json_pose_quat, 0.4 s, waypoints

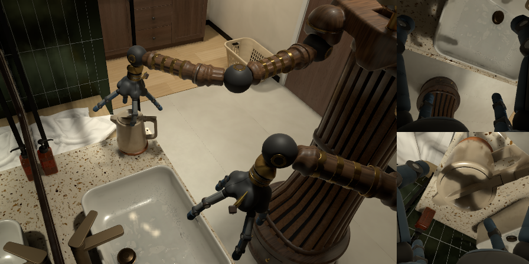R 864 -510 220, 19 -3 -98, 15 99 0, 144, tips 0 -85 179, 145 0 158, 0 78 179, -146 0 157. L 833 233 378, 30 -11 -95, 89 -32 32, 195, tips 0 110 179, 110 0 179, 0 -110 179, -110 0 179. Camera 1207 619 1188, -40 -62 -68, -87 48 7
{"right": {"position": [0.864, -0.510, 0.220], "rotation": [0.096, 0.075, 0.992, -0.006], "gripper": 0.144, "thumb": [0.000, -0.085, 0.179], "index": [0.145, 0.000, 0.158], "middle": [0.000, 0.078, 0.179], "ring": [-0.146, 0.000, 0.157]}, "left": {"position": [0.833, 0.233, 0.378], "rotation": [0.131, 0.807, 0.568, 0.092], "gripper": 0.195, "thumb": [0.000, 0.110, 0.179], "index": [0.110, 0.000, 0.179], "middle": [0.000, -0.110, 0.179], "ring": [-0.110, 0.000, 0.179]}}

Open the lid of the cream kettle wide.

{"right": {"gripper": 0.114, "thumb": [0.000, -0.072, 0.179], "middle": [0.000, 0.060, 0.179]}}
